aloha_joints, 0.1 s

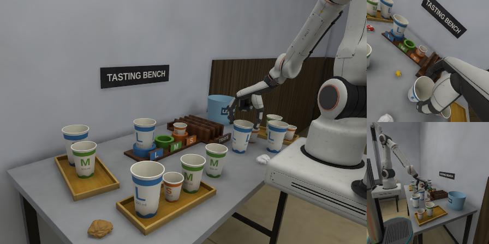R joints 39 -2 144 61 32 -115, 431 -155 942, 0 0 -100, 99 13 0, 85, tips 21 12 177, 34 119 178, 9 118 178, -14 57 94, -30 56 84. Torso joints 559. Base. Camera -41 828 1271, 61 -73 -31, -75 -65 7
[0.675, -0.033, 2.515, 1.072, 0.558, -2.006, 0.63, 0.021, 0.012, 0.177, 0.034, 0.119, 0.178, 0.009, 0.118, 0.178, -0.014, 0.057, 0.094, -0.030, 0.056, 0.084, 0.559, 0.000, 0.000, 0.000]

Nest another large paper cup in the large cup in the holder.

[0.675, -0.034, 2.516, 1.074, 0.557, -2.008, 0.63, 0.021, 0.010, 0.177, 0.034, 0.118, 0.178, 0.009, 0.117, 0.178, -0.014, 0.057, 0.093, -0.031, 0.056, 0.084, 0.559, 0.000, 0.000, 0.000]
